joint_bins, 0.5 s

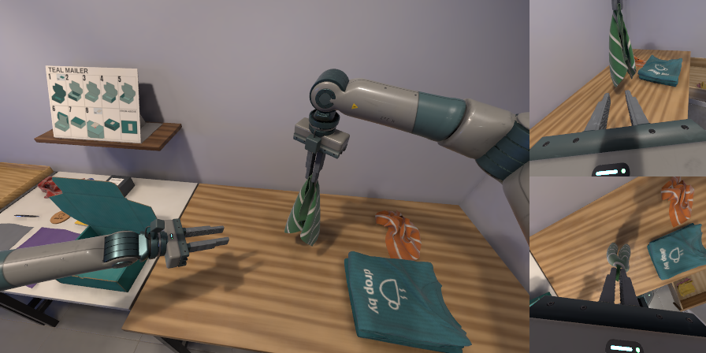R joints 95 22 -85 96 -92 95 106, 635 -60 1265, 11 -1 -99, -53 -85 -5, 10. L joints 31 73 -67 129 36 -9 20, 497 200 1106, 54 -74 -41, -81 -58 -1, 36. Torso joints 932. Base. Head 8 40. Camera 140 14 1667, 76 11 -64, 14 -99 0

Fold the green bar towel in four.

130 124 129 118 130 130 161 11 63 88 181 132 56 111 166 71 128 128 128 128 128 128
